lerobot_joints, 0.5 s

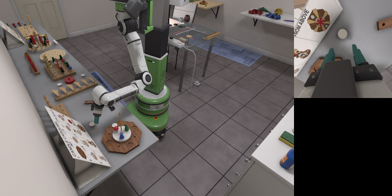R joints -73 33 78 96 -43 -92 47, 762 53 843, 13 -22 -97, -85 -53 0, 58. Torso joints 516. Base. Camera 1267 751 1718, -64 -39 -66, -53 85 1
{"j1.pos": -73.2, "j2.pos": 33.1, "j3.pos": 78.2, "j4.pos": 95.7, "j5.pos": -43.5, "j6.pos": -92.0, "j7.pos": 47.0, "grip.pos": 62, "t1.pos": 516.1, "forward.pos": 0.0, "left.pos": 0.0, "turn_left.pos": 0.0}

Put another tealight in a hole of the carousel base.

{"j1.pos": -65.7, "j2.pos": 31.8, "j3.pos": 76.1, "j4.pos": 92.7, "j5.pos": -40.7, "j6.pos": -89.3, "j7.pos": 41.7, "grip.pos": 62, "t1.pos": 516.1, "forward.pos": 0.0, "left.pos": -0.1, "turn_left.pos": 0.0}
